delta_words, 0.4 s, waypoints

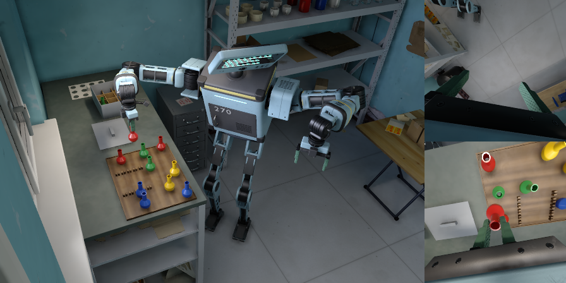R -365 1172 1514, 0 100 0, 47 0 -88, 21. L 461 1114 1212, 0 100 0, 93 0 -38, 110. Base. Camera 1376, 2 64 77, 100 -3 0

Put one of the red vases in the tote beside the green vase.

R left 79 away 126 tipaway 0 close 21 L right 0 tipaway 0 B500500500
